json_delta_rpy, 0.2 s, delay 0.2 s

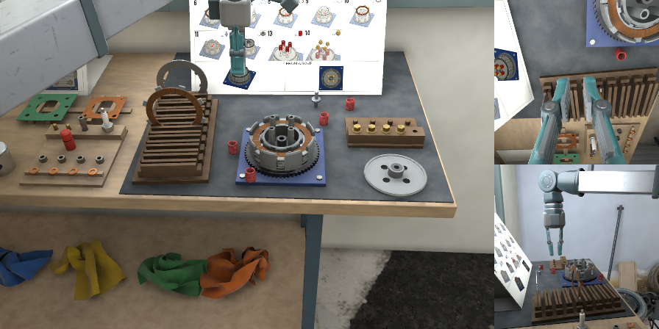R 761 -422 144, -2 4 -100, -100 -2 1, 15. Base. Camera -12 -528 581, 74 10 -66, 9 -99 -5

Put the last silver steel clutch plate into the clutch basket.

{"arm": {"position": {"x": 18.6, "y": 34.5, "z": -1.7}, "rotation": {"roll": 2.9, "pitch": -0.1, "yaw": 0.6}}}
